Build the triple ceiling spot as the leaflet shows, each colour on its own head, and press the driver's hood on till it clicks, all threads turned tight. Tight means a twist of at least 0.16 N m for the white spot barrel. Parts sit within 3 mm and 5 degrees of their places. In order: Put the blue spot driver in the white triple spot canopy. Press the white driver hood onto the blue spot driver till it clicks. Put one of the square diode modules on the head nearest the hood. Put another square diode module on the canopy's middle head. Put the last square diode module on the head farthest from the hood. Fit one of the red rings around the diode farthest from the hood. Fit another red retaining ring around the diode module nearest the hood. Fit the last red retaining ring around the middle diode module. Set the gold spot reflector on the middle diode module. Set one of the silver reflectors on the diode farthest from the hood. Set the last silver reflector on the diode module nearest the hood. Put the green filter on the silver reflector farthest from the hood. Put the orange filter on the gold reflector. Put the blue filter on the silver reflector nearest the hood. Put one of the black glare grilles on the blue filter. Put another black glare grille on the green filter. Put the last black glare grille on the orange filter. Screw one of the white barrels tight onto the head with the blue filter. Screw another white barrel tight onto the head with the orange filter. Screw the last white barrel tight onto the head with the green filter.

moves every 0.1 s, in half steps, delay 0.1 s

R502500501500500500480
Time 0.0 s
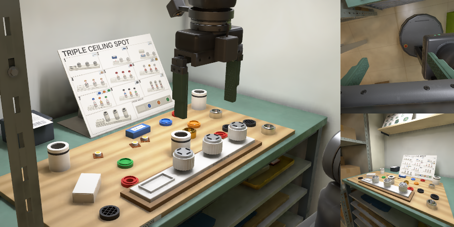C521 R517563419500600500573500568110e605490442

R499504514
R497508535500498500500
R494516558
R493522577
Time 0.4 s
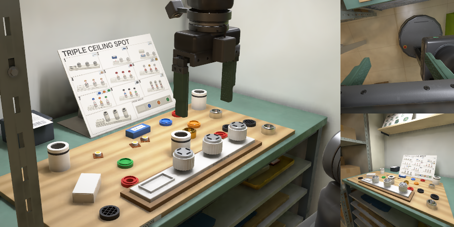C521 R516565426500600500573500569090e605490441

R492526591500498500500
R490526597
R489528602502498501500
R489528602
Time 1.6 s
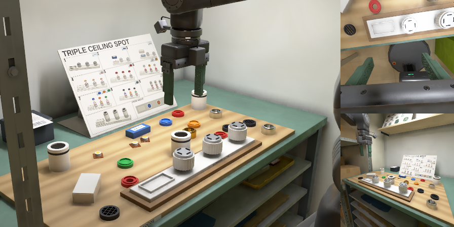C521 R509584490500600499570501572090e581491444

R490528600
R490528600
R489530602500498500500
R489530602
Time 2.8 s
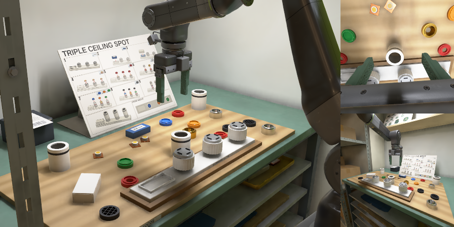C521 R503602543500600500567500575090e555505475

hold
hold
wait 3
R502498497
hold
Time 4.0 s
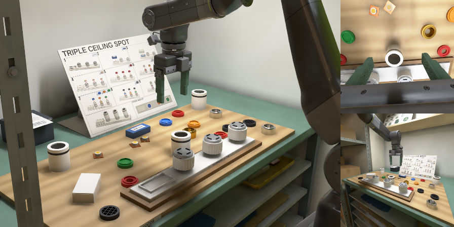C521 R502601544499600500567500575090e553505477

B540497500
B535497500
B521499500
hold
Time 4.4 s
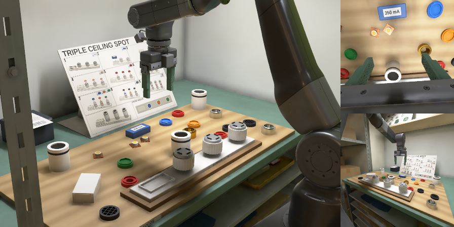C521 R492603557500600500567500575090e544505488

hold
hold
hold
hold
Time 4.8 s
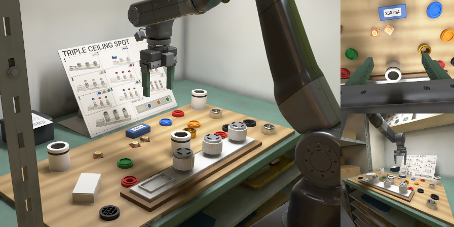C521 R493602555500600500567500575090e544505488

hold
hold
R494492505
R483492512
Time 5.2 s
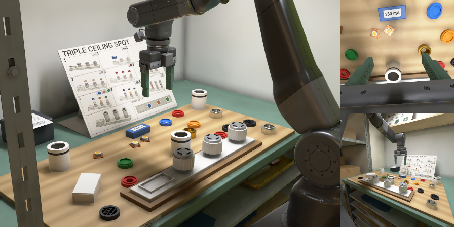C521 R492602556500600500567500575090e544505488

R472522521
R461558529500498500500
R455582534
R457586531
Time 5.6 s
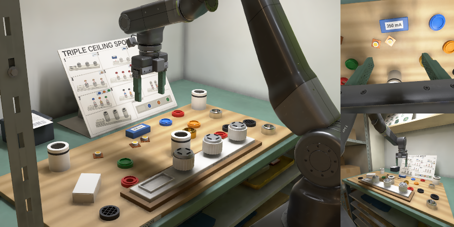C521 R485609561500600500566500575090e538510493

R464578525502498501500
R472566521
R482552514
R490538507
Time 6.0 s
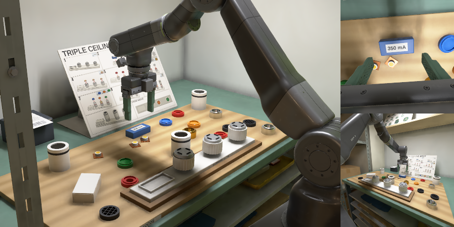C521 R477627567500600500565500576090e526523503

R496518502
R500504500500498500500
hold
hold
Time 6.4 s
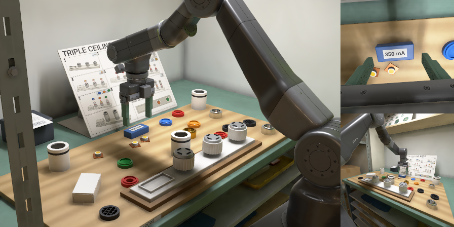C521 R476630568500600500565500576090e525525504

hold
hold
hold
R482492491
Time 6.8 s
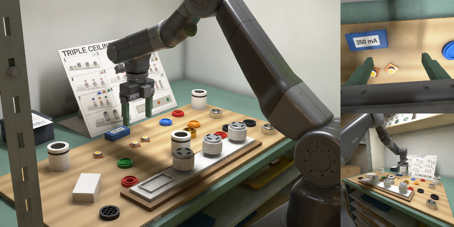C521 R476630568500600500565500576090e525525504

R459488485
R441502479
R435520477500498500500
R456538482
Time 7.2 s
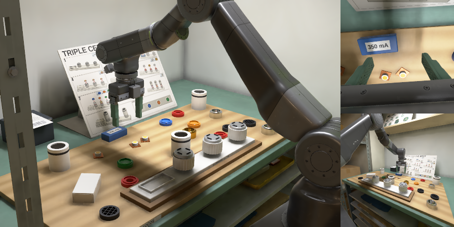C521 R465631564500600500564500577090e519529502

R483544492502498501500
R498534499
R501522498499498502478
R502524497
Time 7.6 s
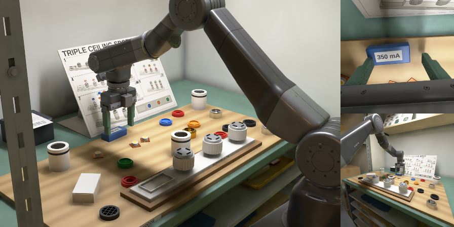C521 R462636563499600500563501577090e516532502

R504524498
hold
hold
hold
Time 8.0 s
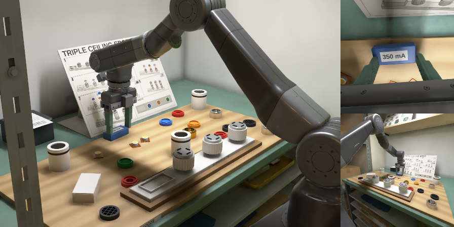C521 R462636563497600498563503578070e517533503

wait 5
R500508500
R497496500505500494520
R492486501508500493500
R490480500510498493500
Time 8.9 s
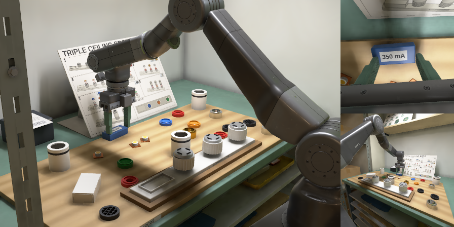C521 R460635563500600499563500578068e516533502

R496484499
R500492500
hold
hold
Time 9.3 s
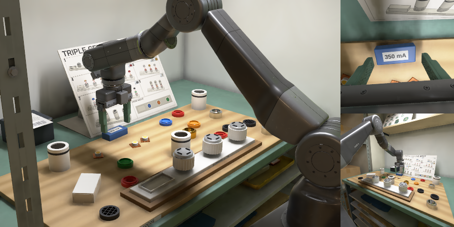C521 R459633563502600503562497578090e515533501

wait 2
R498508499497500500500
R496518499495502504500
R497522500
R501518498
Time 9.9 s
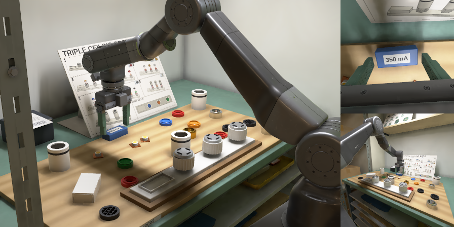C521 R459636563501600500563499578090e514534502

R501512498
R501508498
hold
hold
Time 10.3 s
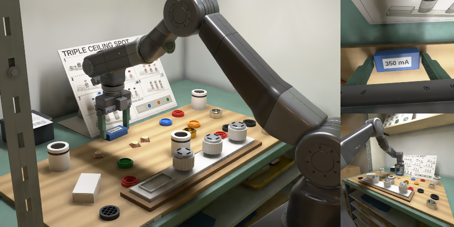C521 R459639563501600500563499578090e514536503

R503498500500500500478
R503500500
hold
hold
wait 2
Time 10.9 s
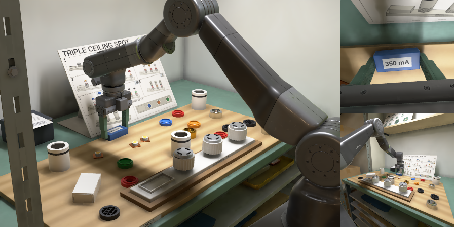C521 R459639563501600500563499578079e514536503

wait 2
R504482491
R511464478
R522458454
R533466429
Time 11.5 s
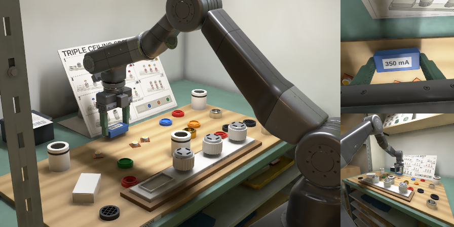C521 R460634560501600500563499578079e515532501

R537474413500502500500
R541480408
R542484407
R542486407497502500500
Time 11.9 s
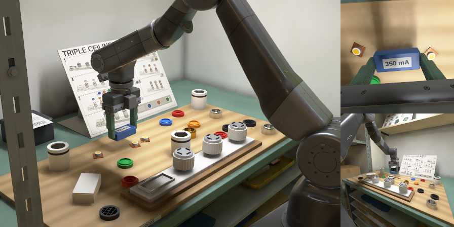C521 R468629541500600501564499577079e522519490

R542488407
R542488407
R543488405500502500500
R543488405
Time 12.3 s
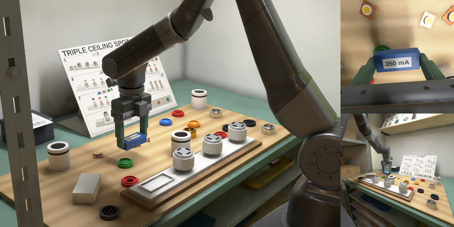C521 R477627521500600500565500576079e530509478

R543488405
R542488407
R542490407498502499500
R542490407
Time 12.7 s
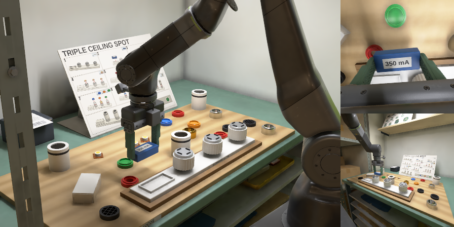C521 R487625497500600500566500576079e542499464

R536494417
R531498431499502502500
R523504452
R515510469
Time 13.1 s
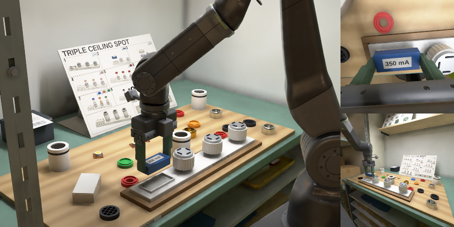C521 R494625482500600500566500575079e549496457

R508508486
hold
hold
hold
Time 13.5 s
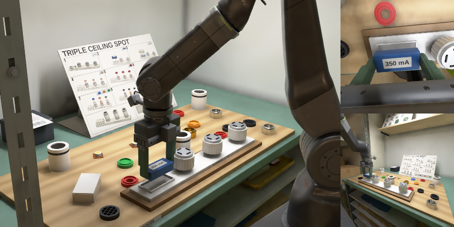C521 R494626480500600500566500575079e549496456

hold
R502500501
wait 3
R502510501
R502520501
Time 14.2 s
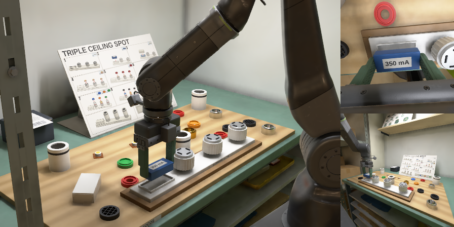C521 R495627480500600500566500575079e548496457

R502524501
R502522501
R500514503
R500506503
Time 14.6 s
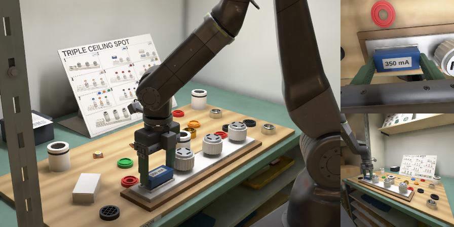C521 R494632481500600500566500575079e544498457

R500502500
R500502497
hold
R502502497
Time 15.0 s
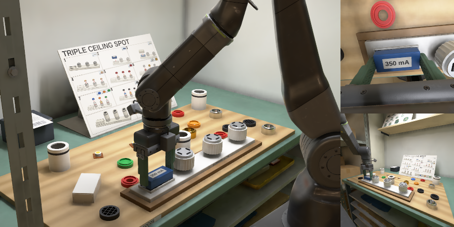C521 R494632481500600500566500575079e543498457

R504504498
R504504501500502500500
R503506500
hold
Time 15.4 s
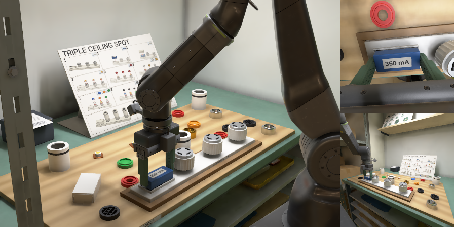C521 R494632481501600501567499574079e543498457

R501506498
hold
R501506498498500503500
hold
hold
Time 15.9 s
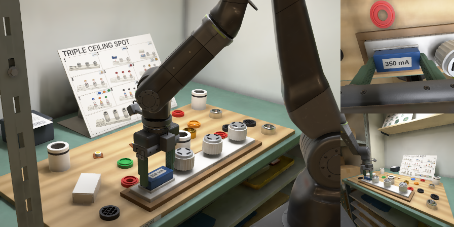C521 R494632481501600501567499575079e543498457

R501502498
R501500498
R502500501
hold
R500502500
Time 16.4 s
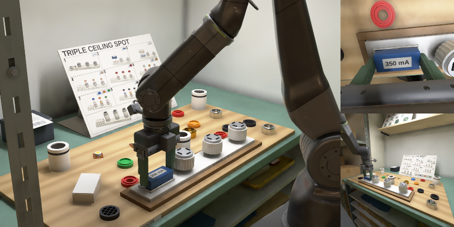C521 R494632481500600500567500575079e544498457

hold
R500502497
R501502496
R504502498
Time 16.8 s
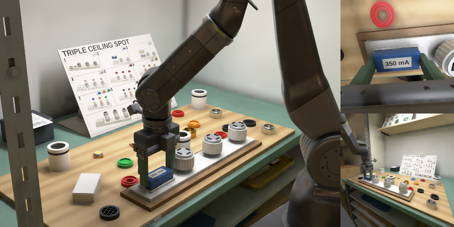C521 R494632480500600500567499574079e543498457

R504502501
R502502501
R502502501
hold
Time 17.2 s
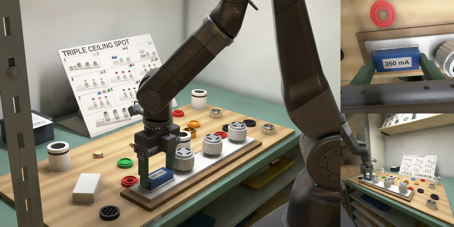C521 R494633480500600500567500574079e543498457

hold
R500502500
R500504500500500500511
hold
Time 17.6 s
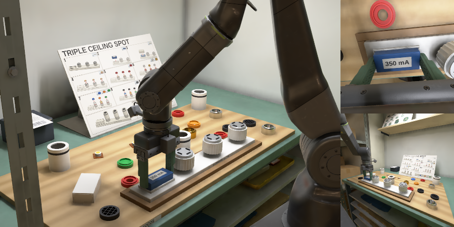C521 R494633481500600500567500574079e542499457

R503500500
hold
hold
hold
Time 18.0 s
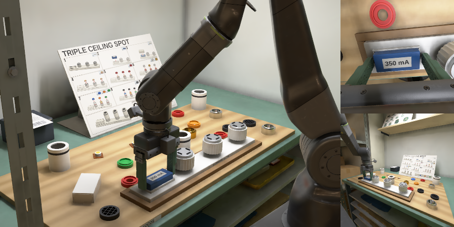C521 R494634481500600500567500574090e542499457

R502500501
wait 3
R501478498
R496456499500498500513
R473444500500484500500
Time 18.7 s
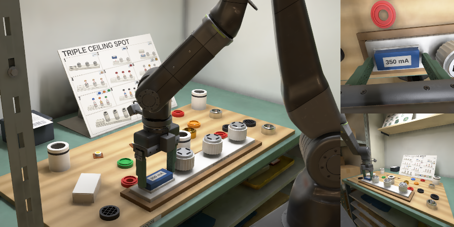C521 R494629480500600500566500575090e546497457

R444448498500470500500
R418468496500464500500
R404492496500464500500
R399508495500464500500
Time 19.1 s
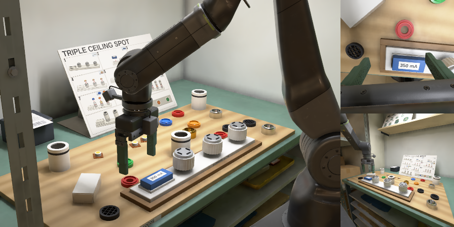C521 R477622480500600500546500589103e540500456

R401516496500464500500
R412518497500464500500
R428518496499462502500
R452520497500462503500
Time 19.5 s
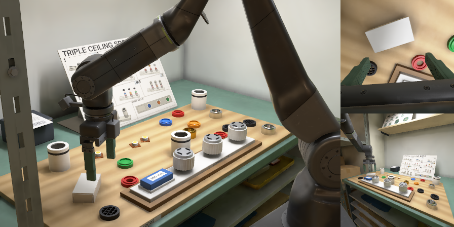C521 R458626479501600500519500598103e525508457

R473518500500466503500
R488510499499480502500
R497502500500494500500
hold
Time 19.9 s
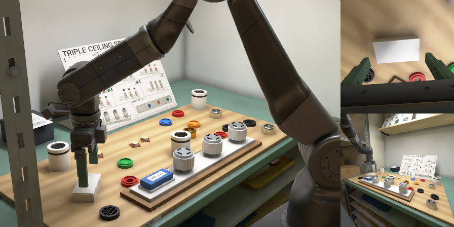C521 R453629479500600500503500600103e521511457

R503498500
hold
hold
R504498501
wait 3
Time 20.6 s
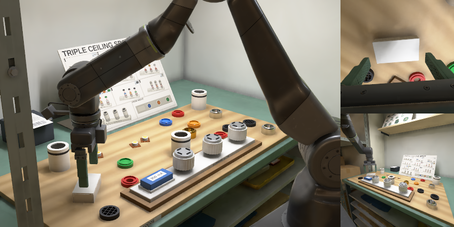C521 R454629479500600500503500600103e521511457

R498514499
R496532499
R496536499
R497530500
R500522500
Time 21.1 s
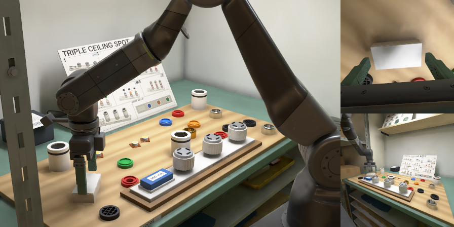C521 R452634479500600500503500600103e518514457

R503516500499500502479
R503508500
R503504500
hold
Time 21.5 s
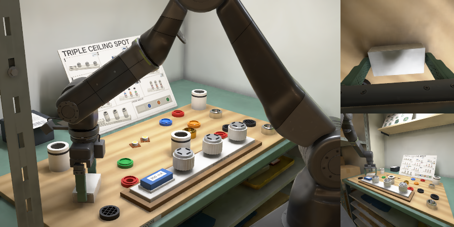C521 R452638479500600500503500600103e516515457

hold
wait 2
R509480502
R522462501500504500500
R546452502500516500500
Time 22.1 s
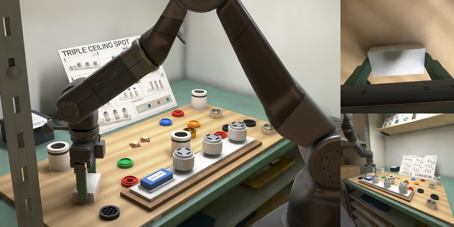C521 R453636479500600500503500600093e519513457

R570456503500528500500
R586462504500536500500
R596468504501536498500
R599472504501536498500
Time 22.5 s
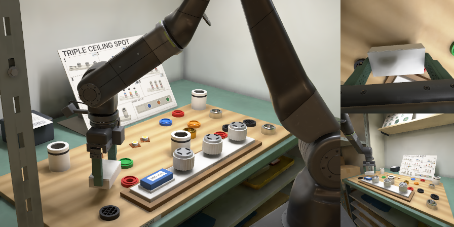C521 R469627479500600500525500597093e534503457

R598476503500536500500
R588482503500536500500
R575488503500536500500
R555498503498536499500
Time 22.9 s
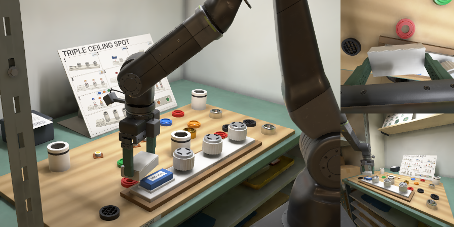C521 R488623480499600500551500586093e549496456

R533506502498534499500
R516508502501520498500
hold
R501500498500500500500
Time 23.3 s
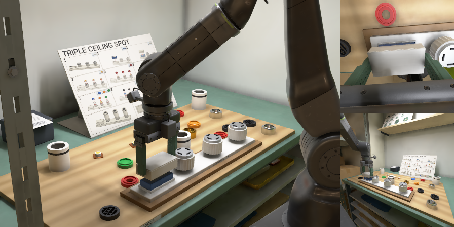C521 R494624481500600500566500575093e550495456

hold
R502500501
R502512501
R501524498
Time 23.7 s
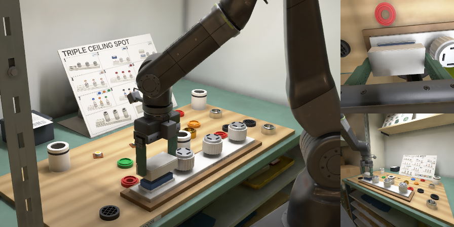C521 R495625481500600500566500575093e549496456

R501530498500502500500
R502530501
R502520501
R500508503
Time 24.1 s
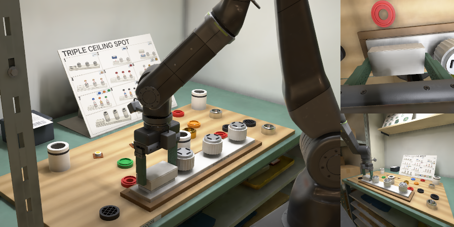C521 R494631480500600500567500574093e544498457

R500502500
hold
R501502498
R502500497
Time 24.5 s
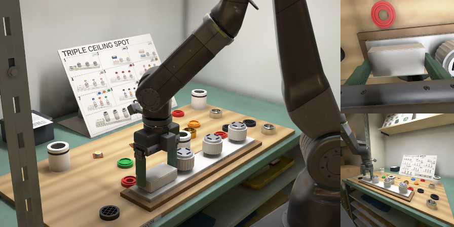C521 R494632480500600500567500574093e544498457

R504500498
R504500501
hold
R503502500
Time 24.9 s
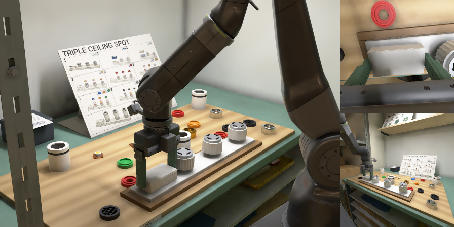C521 R494632480500600500567500575093e544498457

hold
hold
hold
R503502500
R503506500
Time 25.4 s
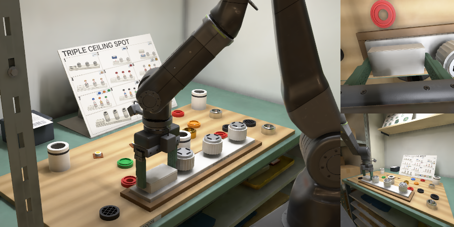C521 R494632480500600500567500575093e543498457

R503508500
R503510500
R503514500
R503516500
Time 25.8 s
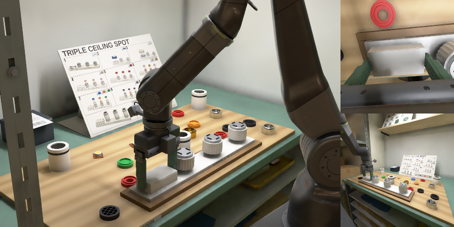C521 R494633480500600500567500575093e542499457

R503516500
hold
hold
R503508500
R503502500500500500510
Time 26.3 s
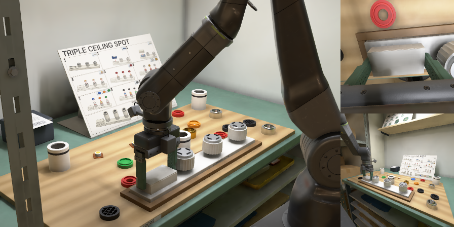C521 R494633480500600500567500575093e542499457

R503500500500500500508
hold
hold
hold
